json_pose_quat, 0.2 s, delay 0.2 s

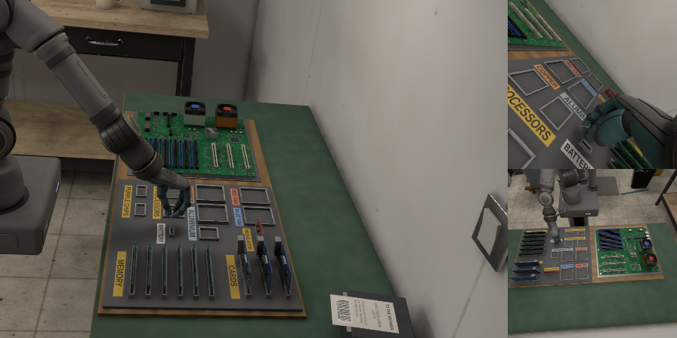R 439 -69 58, 4 0 -100, 100 4 4, 0, tips 13 33 104, 20 46 106, 5 45 106. Base. Camera 381 -1149 798, 17 85 -49, 98 -12 13
{"arm": {"position": [0.439, -0.069, 0.058], "rotation": [0.011, 0.691, 0.723, 0.014], "gripper": 0.000, "thumb": [0.013, 0.033, 0.104], "index": [0.020, 0.046, 0.106], "middle": [0.005, 0.045, 0.106]}, "base": [0.000, 0.000, 0.000]}

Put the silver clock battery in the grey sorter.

{"arm": {"position": [0.440, -0.097, 0.050], "rotation": [0.017, 0.688, 0.725, 0.014], "gripper": 0.001, "thumb": [0.013, 0.038, 0.103], "index": [0.019, 0.044, 0.104], "middle": [0.005, 0.042, 0.105]}}
